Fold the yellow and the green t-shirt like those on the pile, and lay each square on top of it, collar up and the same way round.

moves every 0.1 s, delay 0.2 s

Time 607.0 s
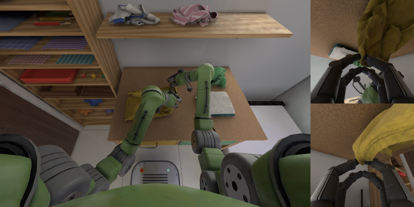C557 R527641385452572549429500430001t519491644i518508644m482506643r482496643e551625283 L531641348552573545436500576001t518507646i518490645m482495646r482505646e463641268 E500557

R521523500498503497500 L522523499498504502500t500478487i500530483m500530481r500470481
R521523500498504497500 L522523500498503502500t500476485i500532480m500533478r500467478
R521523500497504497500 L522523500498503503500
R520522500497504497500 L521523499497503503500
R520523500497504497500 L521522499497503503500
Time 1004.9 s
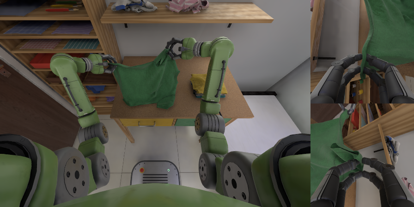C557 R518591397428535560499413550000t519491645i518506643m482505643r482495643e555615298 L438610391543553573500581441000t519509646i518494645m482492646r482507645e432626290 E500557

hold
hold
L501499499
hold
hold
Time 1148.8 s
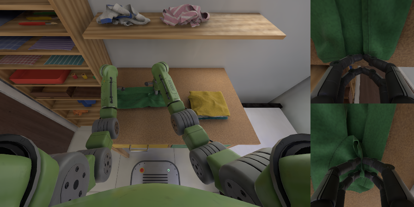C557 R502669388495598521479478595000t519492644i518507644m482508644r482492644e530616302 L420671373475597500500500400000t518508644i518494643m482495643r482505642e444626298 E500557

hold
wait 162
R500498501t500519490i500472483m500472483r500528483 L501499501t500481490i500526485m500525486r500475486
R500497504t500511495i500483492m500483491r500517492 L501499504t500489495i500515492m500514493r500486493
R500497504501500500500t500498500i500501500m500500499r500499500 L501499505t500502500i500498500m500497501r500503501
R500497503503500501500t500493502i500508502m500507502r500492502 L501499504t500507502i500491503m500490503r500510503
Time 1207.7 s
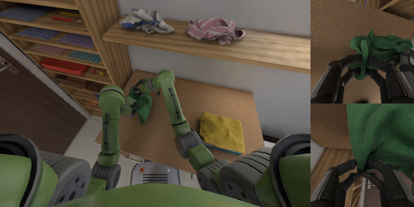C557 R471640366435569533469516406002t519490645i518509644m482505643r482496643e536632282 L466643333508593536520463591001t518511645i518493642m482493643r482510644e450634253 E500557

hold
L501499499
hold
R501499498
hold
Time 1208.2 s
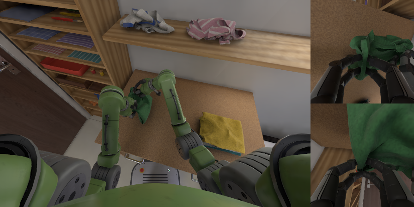C557 R471640366435569533469516406002t519490645i518509644m482506643r482496643e536632282 L466643333508593536520463591001t518511645i518493642m482493643r482510644e450634252 E500557

hold
hold
hold
hold
hold
R500497499 L500497499
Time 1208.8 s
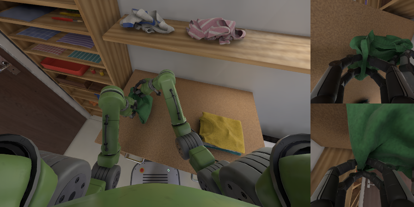C557 R471640366435569533469516406002t519490645i518509644m482506643r482496643e536632282 L466643333508593536520463591001t518511645i518493642m482493643r482510644e450634252 E500557

R500492499e500493500 L500492499e500493501
R500485499e500485500 L500485499e500486500
R501478499e500479501 L500478499e500479501
R501473499e499477502 L501473499e500475502
R501472499e499476502 L501473499e500475501
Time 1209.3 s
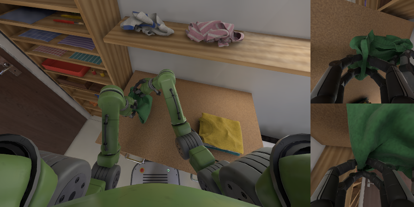C557 R471639366435569533469516406002t519490645i518509644m482506643r482496643e536633282 L466642333508593536520463591001t518511645i518493642m482493643r482510644e450635253 E500557

R500475499e500476501 L500476499e500477500
R500477499e500477500 L500477499e500478500
R500476499e500477500 L500476499e500477500
R500476499e500477500 L501476499e500477500
R501476499e500477500 L501476498e500477500
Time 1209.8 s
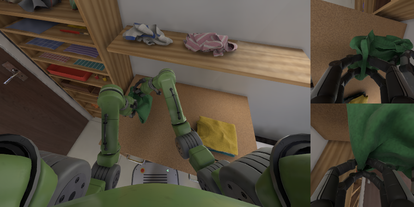C557 R471639366435569533469516406002t519490645i518509644m482506643r482496643e536632282 L466641333508593536520463591001t518511645i518493642m482493643r482510644e450633253 E500557

R501479499e500478499 L501479498e500480500
R501485499e501481498 L500485499e500485499
Le500492498
hold
hold
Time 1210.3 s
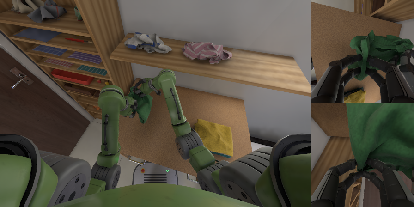C557 R471640366435569533469516406002t519490645i518509644m482506643r482496643e536632282 L466643333508593536520463591001t518511645i518493642m482493643r482510644e450634253 E500557

hold
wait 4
R500499499
hold
B493496496
B480491489
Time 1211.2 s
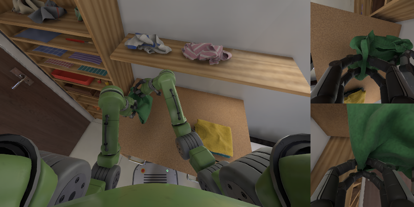C557 R471640366435569533469516406002t519490645i518509644m482506643r482496643e536632282 L466643333508593536520463591001t518511645i518493642m482493643r482510644e450634252 E500557

B465485481
B455480475
B448476471
B446476470
B449478471
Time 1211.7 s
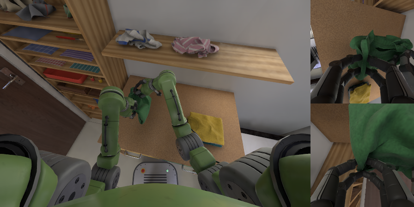C557 R471640365435569533469516406002t519490645i518509644m482506643r482496643e537632280 L467643332508593536520463591001t518511645i518493642m482493643r482510644e451634251 E500557

B457481475
B469486482
Lt500478488 B482492490
B493494495
B495486493
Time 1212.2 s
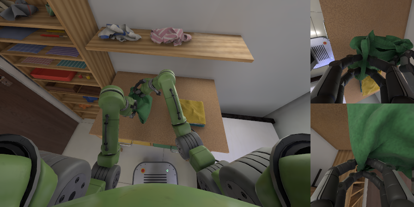C557 R470639367435568533469516406002t519490645i518508644m482506643r482496643e535632284 L465642334508593537520463591001t518511645i518493642m482493643r482510644e449634255 E500557

B490472486
B483459479
B478451474
B477448472
B479451474
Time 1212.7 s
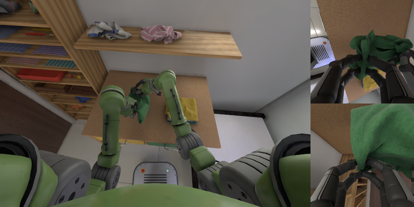C557 R473641365435569533469516406002t519490645i518508644m482506643r482496643e539632279 L468643332509593536520463591001t518511645i518494642m482493643r482510644e453634250 E500557

B483461480
B489474487
B496489494
Lm500528483
hold
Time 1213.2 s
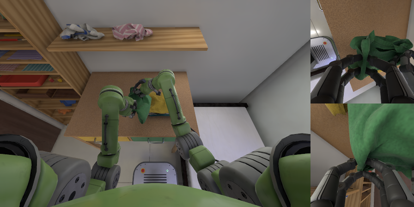C557 R469640367435568533469516406002t518490645i518508644m482506643r482496643e533632283 L464642334508593536520463591001t518511645i518494642m482493643r482510644e447634253 E500557

hold
hold
hold
hold
hold
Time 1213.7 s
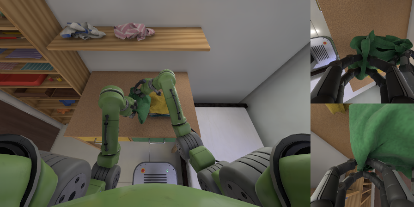C557 R471640366435569533469516406002t518490645i518508644m482506643r482496643e536632281 L466643333508593536520463591001t518511645i518494642m482493643r482510644e450634252 E500557

hold
hold
hold
hold
hold
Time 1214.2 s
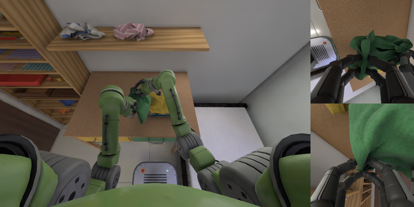C557 R471640366435569533469516406002t518490645i518508644m482506643r482496643e536632281 L466643333508593536520463591001t518511645i518494642m482493643r482510644e451634252 E500557

hold
hold
hold
R502499502 L503499501
R505498504500499500500 L507499504500499500500
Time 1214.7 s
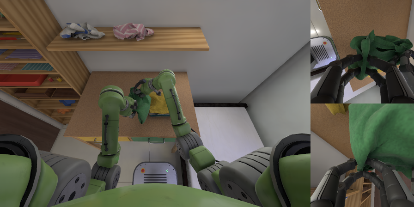C557 R471640366435569533469516406002t518490645i518508644m482506643r482496643e536632282 L466643333508593536520463591001t518511645i518494642m482493643r482510644e450634252 E500557

R508498506500498500500 L510498506501498500500
R510498507e501499505 L512498507e502496505
R512498509500498500500e503497510 L514499508501498500500e502494505
R513498510499498500500e504494511 L515499509501498500500
R514499511499497500500 L517498510501498500500
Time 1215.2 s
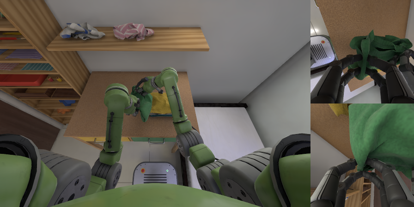C557 R475640370434569531472516405002t518490645i518508644m482506643r482496643e537632285 L471643337507593537517463591001t518511645i518494642m482493643r482510644e451633255 E500557

R515498512 L519498511501498500500
R517498513500497500500 L521498512502497499500
R519498513499497500500 L522499512502497499500
R520499513499497500500 L523499512502497500500
R521499513500497500500 L524499512501496500500
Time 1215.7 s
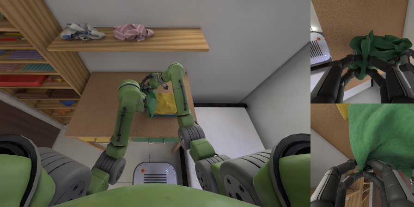C557 R483640377433569526477514404002t518490645i518508644m482506643r482496643e540628291 L481643343506592539513461591001t518511645i518494642m482493643r482510644e455632262 E500557

R521499512500496500500 L525498512501496499500
R522499512499496500500 L526499511502497499500
R523499512499497500500 L526500511502498500500
R523500511500498500500 L526500510502498500500
R523501510500498500500 L526500509502498499500
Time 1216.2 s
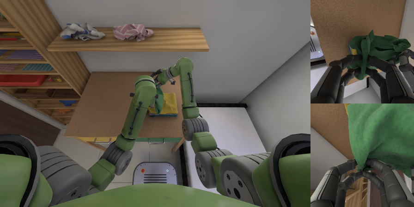C557 R494640384431569521483512402002t519490645i518508644m482506643r482496643e544624299 L494643350503591541507459591001t518511645i518494642m482493643r482510644e462631270 E500557

R523501510499498500500 L526502508502498499500
R522501509499497500500 L526502508502498500500
R521502508 L524502507502498500500
R521503507500498499500 L523502507502499499500
R519503505500498500500 L521503506502499499500
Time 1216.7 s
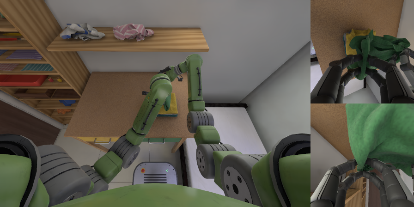C557 R506641389430569517487511401002t519490645i518508644m482506643r482496643e549620304 L508644355501590543503457590001t518511645i518494642m482493643r482510644e469629275 E500557

R517502504499498500500 L519502504502499500500
R516502504 L518502503502499500500
R514502503500499499500 L516502503502499499500
R513502502500499500500 L513502502501499499500
R510501502500499500500 L510501501
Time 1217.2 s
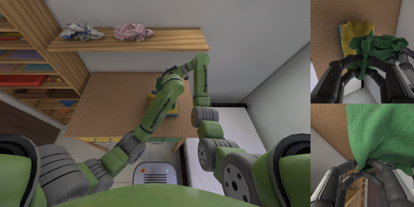C557 R515643392429569514490510401002t519490645i518508644m482506643r482496643e553617308 L518646359500589545502455589001t518511645i518494642m482493643r482510644e474628278 E500557

R507501501 L508501500501499500500
R504500500 L505500500
hold
hold
hold
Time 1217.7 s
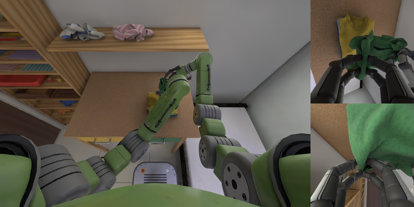C557 R519644393429569513491510401002t519490645i518508644m482506643r482496643e555616309 L522647359500589546500454589001t518511645i518494642m482493643r482510644e477627279 E500557

R498499499500499500500
hold
L497499499
hold
hold
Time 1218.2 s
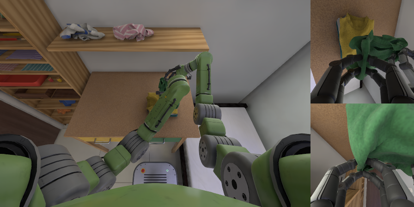C557 R519644393429569513492510401002t519490645i518508644m482506643r482496643e555615310 L522647359500589546500454589001t518511645i518494642m482493643r482510644e477627279 E500557

hold
hold
hold
hold
hold
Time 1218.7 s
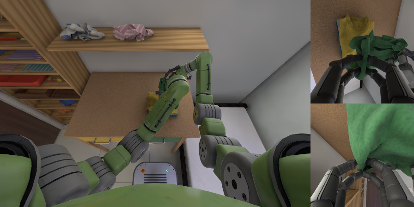C557 R519644393429569513492510401002t519490645i518508644m482506643r482496643e555615310 L522647359500589546500454589001t518511645i518494642m482493643r482510644e476627279 E500557

hold
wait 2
R501505499 L501505498
R503511499500501500500 L503512498
R503514499 L503515499
R502514499 L501514499
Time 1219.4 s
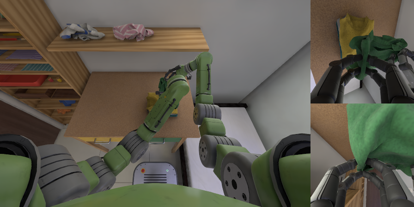C557 R520646394429569513492510401002t519490645i518508644m482506643r482496643e555616310 L522649359500589546500454589001t518511645i518494642m482493643r482510644e476628278 E500557

R501513499 L500513499
R499513498499500499500 L499513498
R497513498499501499500 L497513498
R495513499499501499500 L495513499
R492512499499500499500 L493512499499500499500
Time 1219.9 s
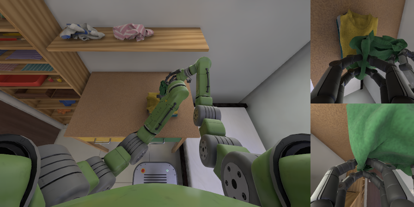C557 R521653394429570513491509401002t519490645i518508644m482506643r482496643e555618309 L523656359500589546500454589001t518511645i518494642m482493643r482510644e475631277 E500557

R491511499499500498500 L492511499
R490510499 L490510499499500500500
R489509499500500498500 L489509499499500500500
R488508499499500497500 L488508499499500500500
R487508499 L488508499499500500500
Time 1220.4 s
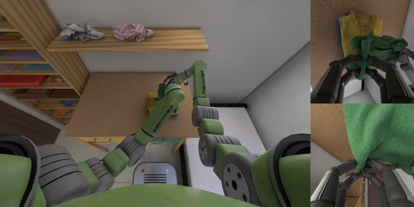C557 R517660394431571512491507401002t519490645i518508644m482506643r482496643e553619309 L519663359500590544500456590001t518511645i518494642m482493643r482510644e472633275 E500557

R487508499499501498500 L488508499498500500500
R488508499499501497500 L488509499498500500500
R488508499499500497500 L488508499498500500500
R488509499499500497500 L489508499498500500500
R488509499499500497500 L489509500498500500500
